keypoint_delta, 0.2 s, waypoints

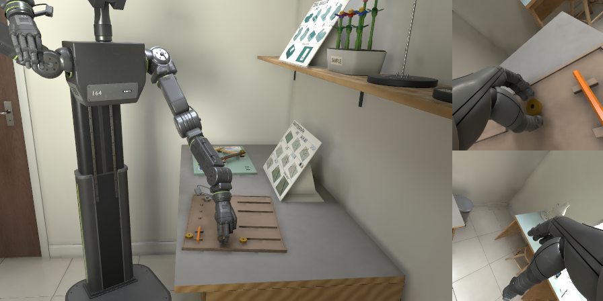R -474 76 914, 0 100 0, 59 0 -81, 81, tips 13 -10 103, 18 89 104, 3 90 105, -11 90 102, -24 88 86. L 3 632 1045, 0 100 0, -26 0 97, 34, tips 13 -16 105, 20 -62 105, 6 -63 105, -8 -34 56, -18 -33 50. Base. Camera 657, 1 30 95, 100 -3 0

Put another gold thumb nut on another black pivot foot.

R500500500 L499502500501501500501501501t500500500m500501500r500500499l500500500 B500500500
